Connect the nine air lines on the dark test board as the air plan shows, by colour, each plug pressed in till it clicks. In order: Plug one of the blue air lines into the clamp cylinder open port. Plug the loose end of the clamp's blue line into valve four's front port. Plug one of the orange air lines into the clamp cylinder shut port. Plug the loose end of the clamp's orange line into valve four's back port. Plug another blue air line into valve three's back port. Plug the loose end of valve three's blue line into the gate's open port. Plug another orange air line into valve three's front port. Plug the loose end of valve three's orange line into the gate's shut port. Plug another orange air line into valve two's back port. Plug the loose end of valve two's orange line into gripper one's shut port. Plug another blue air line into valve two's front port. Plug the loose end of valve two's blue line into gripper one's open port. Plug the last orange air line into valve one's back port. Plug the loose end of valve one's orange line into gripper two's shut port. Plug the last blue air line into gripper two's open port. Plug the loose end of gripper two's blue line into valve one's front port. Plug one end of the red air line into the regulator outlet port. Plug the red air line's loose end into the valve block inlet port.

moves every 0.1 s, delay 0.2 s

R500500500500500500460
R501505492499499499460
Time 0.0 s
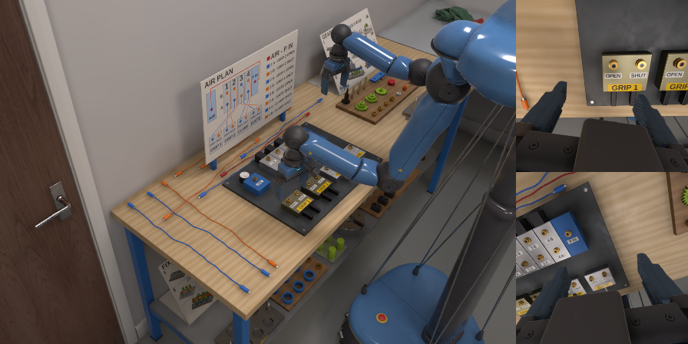C542 R583766668500600500580500560094e651723628 L535795551500600500580500560094e609760531

R504514481498497498460
R506523470498496497500
R508529462497495495460
R510530459497494495460
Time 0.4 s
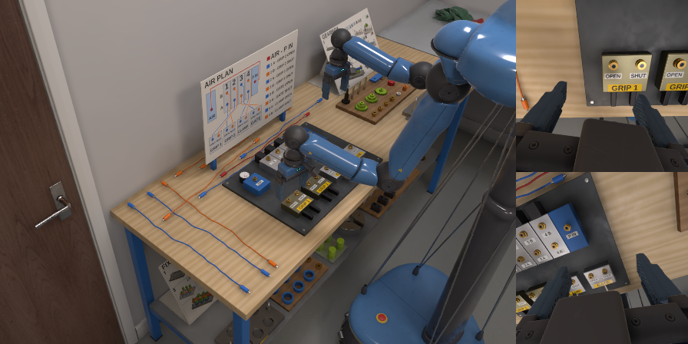C542 R584768664501600499579500561091e652725626 L535795551500600500580500560094e609760531

R510529461497495495461
R509525467497495496500
R508521472498496496500
R507517477499497497500
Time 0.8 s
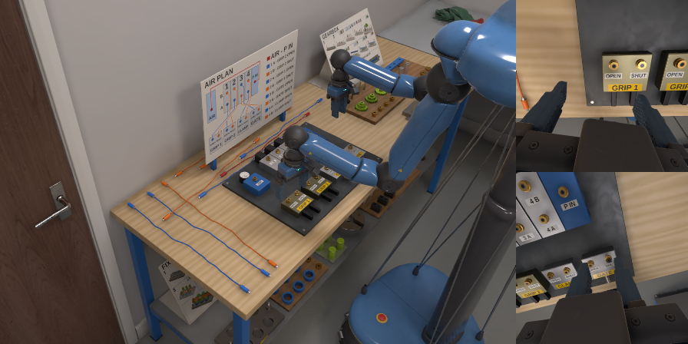C542 R588783645510599494573497568026e655733618 L535795551500600500580500560094e609760531

R506514481499497497500
R503509488
hold
R501500499499500500500
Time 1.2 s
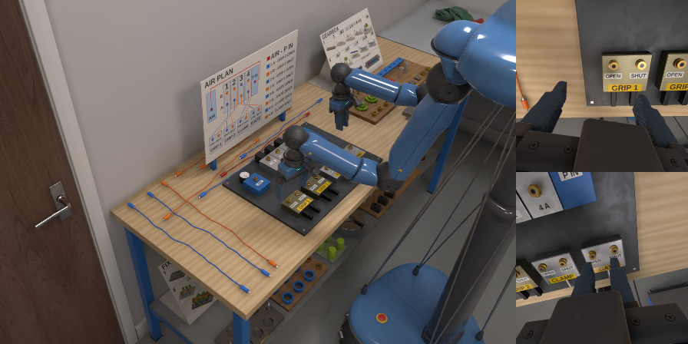C542 R591790636515599493569495572023e657737612 L535795551500600500580500560094e609760531

hold
hold
B502502501
R500500500 B506507504
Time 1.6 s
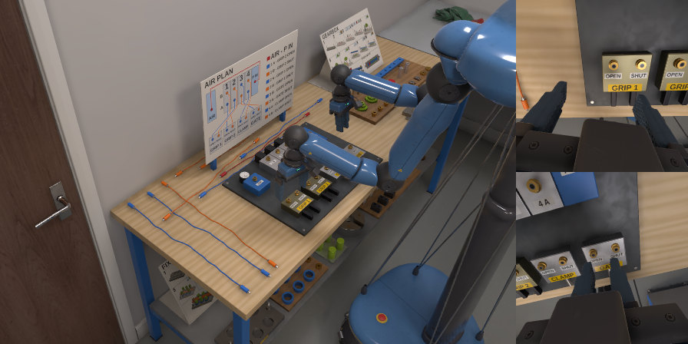C542 R591790635515599493569495572023e657737612 L535795551500600500580500560094e609760531

B511515508
B516523511
B521529515
B526535518
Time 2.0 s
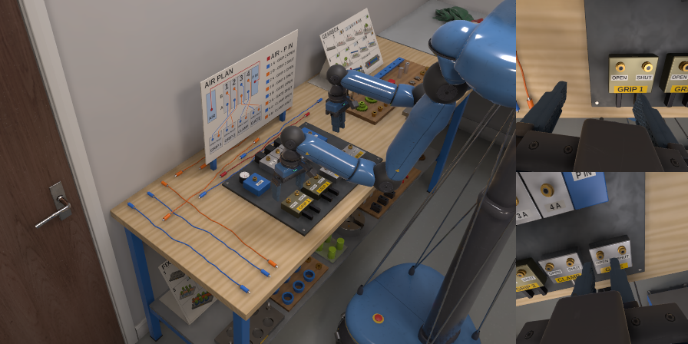C542 R585790634514599493568496573023e652737612 L530794549499600500579501561094e605760531

B529539520
B531543522
B532544523
B533545523
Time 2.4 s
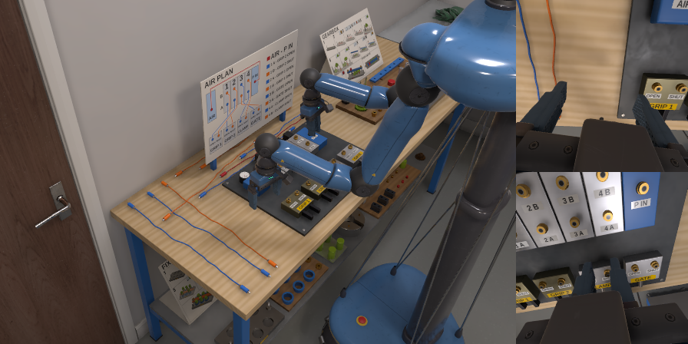C542 R559790628515599494564495577023e630737610 L509795539500600500576500565094e587760526

B533544523
B531543523
B529540521
B527536518
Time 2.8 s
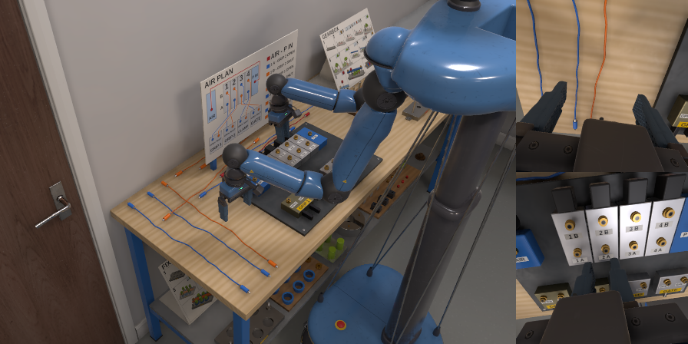C542 R529790618516599495558495581023e601737605 L485795526500600500571500571094e564760519

B523531516
B518524513
B513517509
B507510505
